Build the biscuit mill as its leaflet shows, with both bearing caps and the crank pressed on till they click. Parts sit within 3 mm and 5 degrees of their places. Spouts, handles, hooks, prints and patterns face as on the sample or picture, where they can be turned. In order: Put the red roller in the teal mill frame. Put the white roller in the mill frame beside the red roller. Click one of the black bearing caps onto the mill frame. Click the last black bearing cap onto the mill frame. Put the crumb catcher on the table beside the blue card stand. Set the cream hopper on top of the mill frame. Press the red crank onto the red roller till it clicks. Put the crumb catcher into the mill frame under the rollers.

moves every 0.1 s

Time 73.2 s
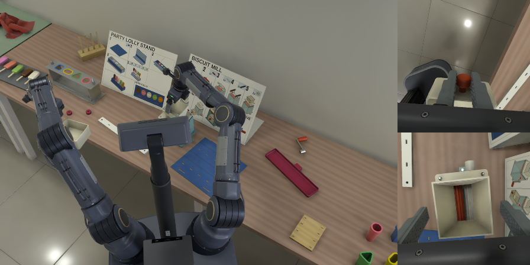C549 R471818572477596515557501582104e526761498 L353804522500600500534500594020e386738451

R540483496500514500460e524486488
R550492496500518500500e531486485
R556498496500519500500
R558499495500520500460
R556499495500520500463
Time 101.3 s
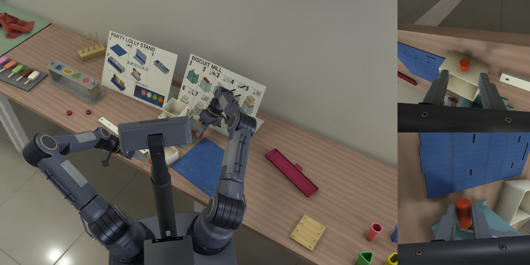C549 R496858560450582470454446429021e539782505 L434850521565575513441538571043e366759458

R494504490496509517500
R494504490496509517500
R493504489495509516500
R493503488495508514500
R491503486497506510500
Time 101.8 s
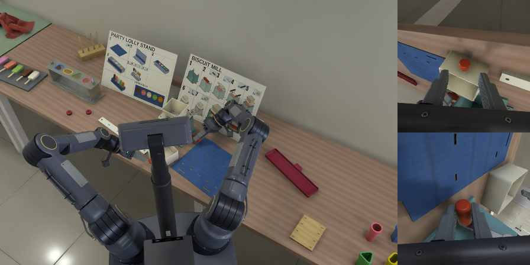C549 R493861554424559475463427442021e551787503 L434850521565575513441538571043e366759458

R490503485499504506500e514502495
R494502489
R498501495
hold
hold
R500501499500500500513
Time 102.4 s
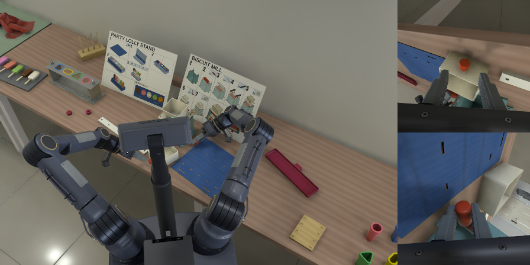C549 R490861551421556476464426443021e555786501 L434850521565575513441538571043e366759458

hold
hold
hold
hold
hold
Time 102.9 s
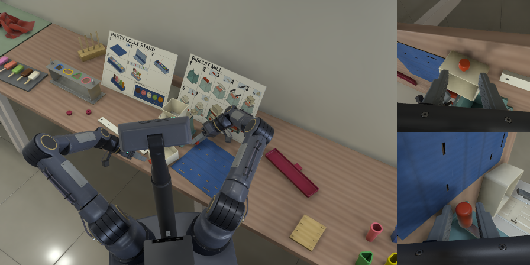C549 R490862551421556476464426444034e555787501 L434850521565575513441538571043e366759458

R502498499 L501500499
R509493501 L506506500
R516488504 L510512502
R519485506 L513516502
R517487505 L512515503
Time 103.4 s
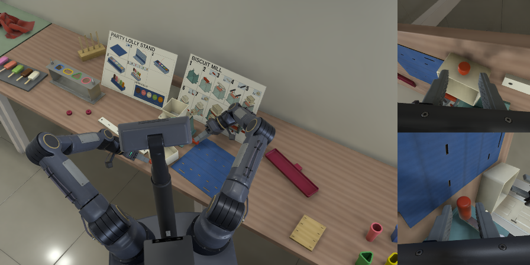C549 R495858553421556476464426443034e556785500 L438854522565575513441538571043e367761462

R511491502 L512514502
L511512502e501512512
R500499499 L510511501
L509509501
L506506500
